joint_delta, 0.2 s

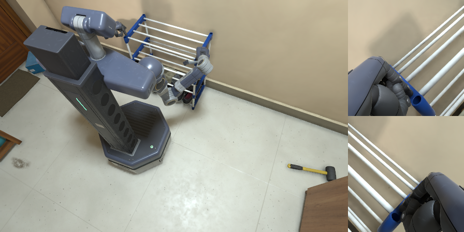R joints 20 23 29 112 49 -98 -43, 469 -326 625, 42 22 -88, 85 25 46, 0, tips 22 44 81, 17 51 125, 6 43 75, -10 40 66, -23 38 60. L joints 58 30 -42 108 59 -73 -24, 520 221 626, 36 -29 -89, -79 42 -45, 0, tips 21 -44 81, 17 -49 125, 6 -44 74, -10 -40 66, -22 -39 60. Torso joints 204. Base. Camera -450 -564 1586, 43 21 -88, 35 -93 -5

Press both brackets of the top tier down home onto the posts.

R498493499495496505496500t501500500i500497499m500500500r500500500l500500500 L500493496492494501492500t500500500i500499500m500500500r500500500l500501501 T499
